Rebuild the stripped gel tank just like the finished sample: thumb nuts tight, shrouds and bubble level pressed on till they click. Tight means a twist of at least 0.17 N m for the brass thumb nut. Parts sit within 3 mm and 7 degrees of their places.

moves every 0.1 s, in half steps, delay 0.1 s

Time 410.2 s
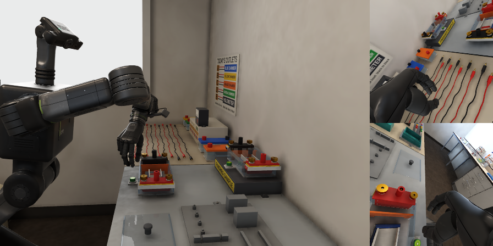C512 R457590486500600500468500405035t515521624i524572625m506572625r490540566l479539559e462519439 L455569617500600500408500539016t515469625i524438626m506438625r490459566l479461559e361545637

R530500398500544500500e479502402
R530498398500544500500e475508401
R530500396498544501500e470508407
R530498396498542501500
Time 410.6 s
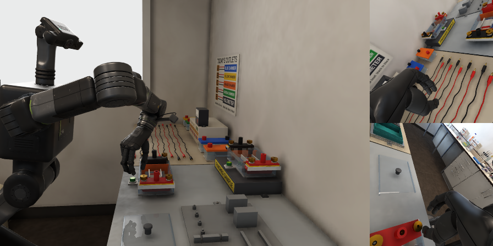C512 R464589464500600501439501421036t515521624i524572625m506572625r490540566l479539559e458518419 L455569617500600500408500539016t515469625i524438626m506438625r490459566l479461559e361545637

R530498396498542501500
R530498398500544500500
R530498396500544500500e460514430
R530500396499544498500e457510435
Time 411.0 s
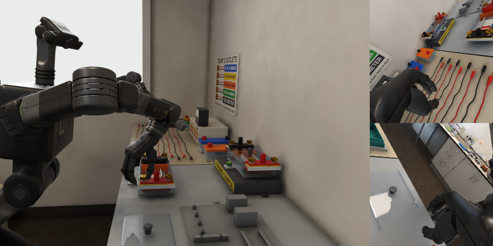C512 R470589445500600500419500442036t515521624i524572625m506572625r490540566l479539559e451521403 L455569617500600500408500539016t515469625i524438626m506438625r490459566l479461559e361545637

R530498398499544498500e459512443
R530500398499544498500e463516450
R529514401500542500500e469526457
R527528408498538501500e478534465
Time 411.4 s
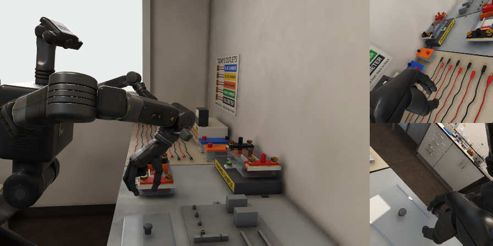C512 R475589428500600501407501464036t515521624i524572625m506572625r490540566l479539559e443523391 L455569617500600500408500539016t515469625i524438626m506438625r490459566l479461559e361545637

R520550430498528501500e488538478
R512564459500516500500e500530492
R506560484499508498500
R501546496
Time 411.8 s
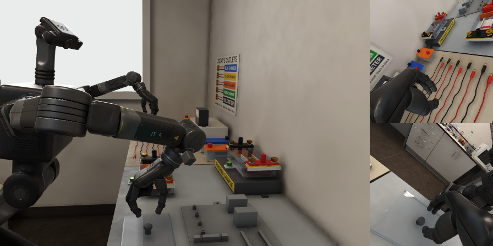C512 R479600413500600500401500484036t515521624i524572625m506572625r490540566l479539559e440530386 L455569617500600500408500539016t515469625i524438626m506438625r490459566l479461559e361546637

R498524501
R498510501
hold
hold
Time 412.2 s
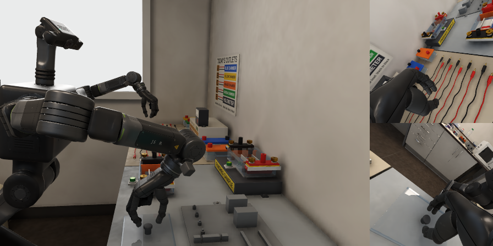C512 R480604413500600500401500485036t515521624i524572625m506572625r490540566l479539559e441532387 L455569617500600500408500539016t515469625i524438626m506438625r490459566l479461559e361546637

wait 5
R498512501t500505500i500495500m500495500
R498524501t500511500i500489500m500489500
R498524499t500511500i500488500m500489500
R499512498t500502500i500498500m500499500
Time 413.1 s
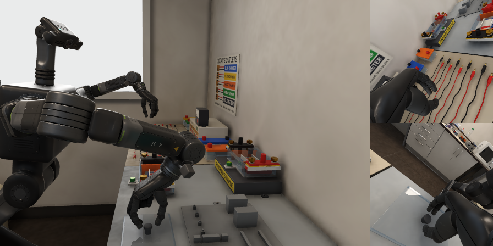C512 R479607414500600500401500485027t515525624i524568625m506568625r490540566l479539559e442533387 L455569617500600500408500539016t515469625i524438626m506438625r490459566l479461559e361546637

Rt501507498i499498499m500498499r500500499l500500499
Rt502520493i498492497m499493496r500500497l500500498
Rt503531487i498485494m499485493l501500497
Rt503530487i498484494r500500497
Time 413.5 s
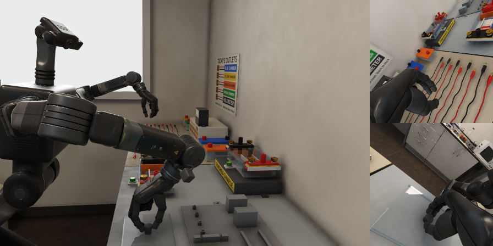C512 R480608414500600500401500485017t515531624i523563625m506563625r490540565l479539559e442534387 L455569617500600500408500539016t515469625i524438626m506438625r490459566l479461559e361546637

Rt503530487i498483494m499484493r500500497l501501497
Rr500500497
Rr500500497l500500498
R498488499r500500497l500500498
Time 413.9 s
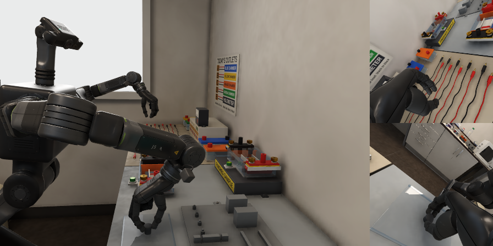C512 R479608414500600500401500485014t515533623i524562625m505562624r490540561l479540555e442534387 L455569617500600500408500539016t515469625i524438626m506438625r490459566l479461559e361546637

R498468499
R499440502m501486494r500501497l500501498
R500412506e491464498
R500392515e493458504
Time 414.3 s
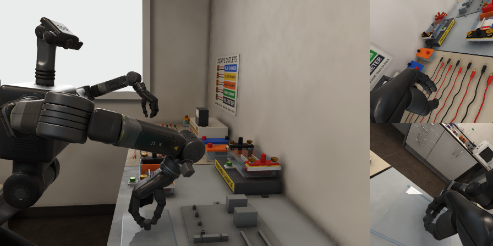C512 R479603414500600500401500485013t515533623i525562625m505561624r490540558l479540553e441532386 L455569617500600500408500539016t515469625i524438626m506438625r490459566l479461559e361546637

R497384528501500502500r499501499l500501499e494450510
R495406551
R495436582
R494468605500500500500r500501499l500501499
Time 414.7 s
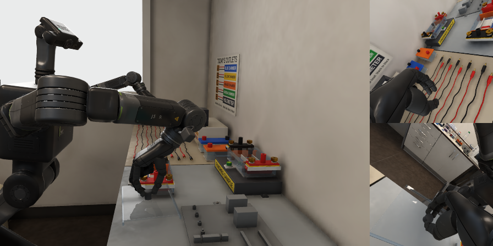C512 R479583419500600500401500485014t515533623i525562625m506562624r490542557l478541551e440524388 L455569617500600500408500539016t515469625i524438626m506438625r490459566l479461559e361546637

R492488616e540480555
R491496621e542480563
R491496621e544486569
R491498621500502500500e543490573
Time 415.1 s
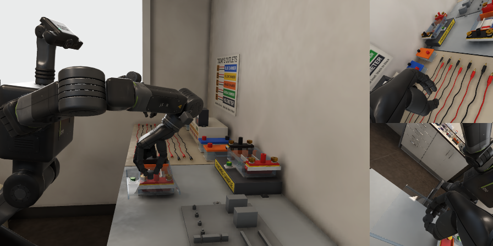C512 R478579440500600500401500485014t515533623i525562625m506562625r490542556l478542551e447520398 L455569617500600500408500539016t515469625i524438626m506438625r490459566l479461559e361545637

R493500618e542494578 Le501502498
R493498618e537492581
R492500616e536500586
R491496619e531498589
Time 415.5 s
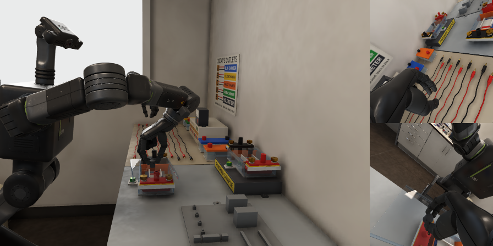C512 R477580464500600499401500486014t515533623i525562625m506562625r490542556l478542551e456518413 L455569617500600500408500539016t515469625i524438626m506438625r490459566l479461559e361546637

R491498619e526498595
R492500616502502499500i496483493r500501500e523502599
R493508612e518508597
R494520593
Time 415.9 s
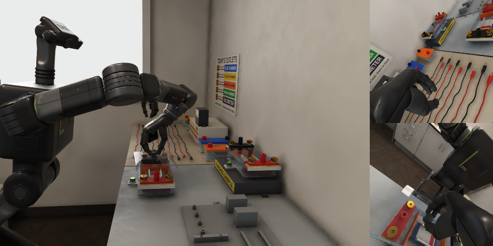C512 R476580487500600499401500486014t515533623i524562625m506562625r490543556l478542551e461518431 L455569617500600500408500539016t515469625i524438626m506438625r490459566l479461559e361545637

R495538564
R497548534
R497546511
R498532501
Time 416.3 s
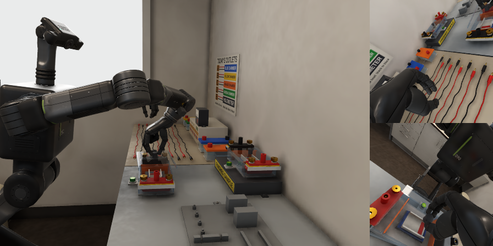C512 R475586501500600499401499487014t515533623i524562625m506562625r490543556l478542551e464523443 L455569617500600500408500539016t515469625i524438626m506438625r490459566l479461559e361546637

hold
hold
hold
hold
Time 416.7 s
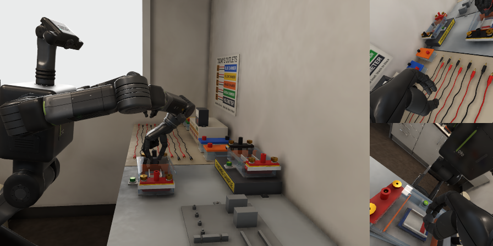C512 R475591502500600500401500487014t515533623i524562625m506562625r490543556l478542551e464526444 L455569617500600500408500539016t515469625i524438626m506438625r490459566l479461559e361546637

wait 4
R505496496502508508500e501504504
R512496497502514516500
R512502497502514516500
R504508499
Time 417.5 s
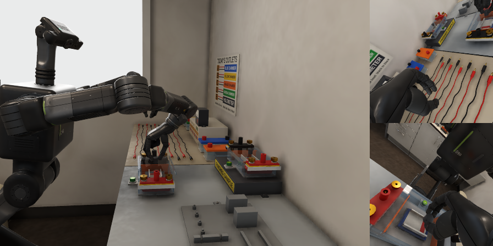C512 R476590502495600501400495491014t515533623i524562625m506562625r490543556l478542551e464527444 L455569617500600500408500539016t515469625i524438626m506438625r490459566l479461559e361545637

R499510498
R499510498501500502500
R499512496
R499510496
